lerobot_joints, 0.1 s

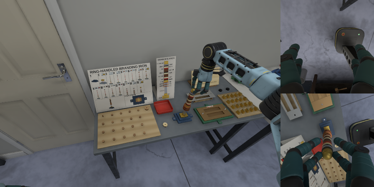R joints 76 52 -73 61 80 -91 -156, 561 -425 1050, 0 0 -100, -96 28 0, 26, tips 19 -21 131, 19 21 131, -19 19 133, -19 -18 133. L joints 85 114 -106 143 -105 77 -59, 251 370 1009, 0 0 -100, 0 -100 0, 112, tips 19 66 131, 19 -66 131, -19 -66 131, -19 66 131. Torso joints 820. Base. Head -12 45. Camera 132 -17 1523, 69 -15 -71, -21 -98 0
{"right_j1.pos": 76.0, "right_j2.pos": 52.5, "right_j3.pos": -73.0, "right_j4.pos": 61.2, "right_j5.pos": 79.8, "right_j6.pos": -90.9, "right_j7.pos": -156.2, "right_grip.pos": 23, "right_thumb_x.pos": 18.6, "right_thumb_y.pos": -21.1, "right_thumb_z.pos": 131.2, "right_index_x.pos": 18.6, "right_index_y.pos": 21.0, "right_index_z.pos": 131.1, "right_middle_x.pos": -18.6, "right_middle_y.pos": 18.6, "right_middle_z.pos": 132.8, "right_ring_x.pos": -18.6, "right_ring_y.pos": -18.5, "right_ring_z.pos": 132.5, "left_j1.pos": 85.1, "left_j2.pos": 114.0, "left_j3.pos": -105.6, "left_j4.pos": 143.5, "left_j5.pos": -105.1, "left_j6.pos": 76.6, "left_j7.pos": -59.0, "left_grip.pos": 100, "left_thumb_x.pos": 18.6, "left_thumb_y.pos": 66.1, "left_thumb_z.pos": 131.0, "left_index_x.pos": 18.6, "left_index_y.pos": -66.1, "left_index_z.pos": 131.0, "left_middle_x.pos": -18.6, "left_middle_y.pos": -66.1, "left_middle_z.pos": 131.0, "left_ring_x.pos": -18.6, "left_ring_y.pos": 66.1, "left_ring_z.pos": 131.0, "t1.pos": 819.8, "forward.pos": 0.0, "left.pos": 0.0, "turn_left.pos": 0.0, "pan.pos": -11.9, "tilt.pos": 44.9}

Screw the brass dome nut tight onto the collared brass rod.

{"right_j1.pos": 75.9, "right_j2.pos": 52.6, "right_j3.pos": -73.0, "right_j4.pos": 61.5, "right_j5.pos": 79.6, "right_j6.pos": -91.0, "right_j7.pos": -153.2, "right_grip.pos": 23, "right_thumb_x.pos": 18.6, "right_thumb_y.pos": -21.0, "right_thumb_z.pos": 131.2, "right_index_x.pos": 18.6, "right_index_y.pos": 20.9, "right_index_z.pos": 131.2, "right_middle_x.pos": -18.6, "right_middle_y.pos": 9.2, "right_middle_z.pos": 130.3, "right_ring_x.pos": -18.6, "right_ring_y.pos": -9.2, "right_ring_z.pos": 130.0, "left_j1.pos": 85.1, "left_j2.pos": 114.0, "left_j3.pos": -105.6, "left_j4.pos": 143.5, "left_j5.pos": -105.1, "left_j6.pos": 76.6, "left_j7.pos": -59.0, "left_grip.pos": 100, "left_thumb_x.pos": 18.6, "left_thumb_y.pos": 66.1, "left_thumb_z.pos": 131.0, "left_index_x.pos": 18.6, "left_index_y.pos": -66.1, "left_index_z.pos": 131.0, "left_middle_x.pos": -18.6, "left_middle_y.pos": -66.1, "left_middle_z.pos": 131.0, "left_ring_x.pos": -18.6, "left_ring_y.pos": 66.1, "left_ring_z.pos": 131.0, "t1.pos": 819.7, "forward.pos": 0.0, "left.pos": 0.0, "turn_left.pos": 0.0, "pan.pos": -11.9, "tilt.pos": 44.9}
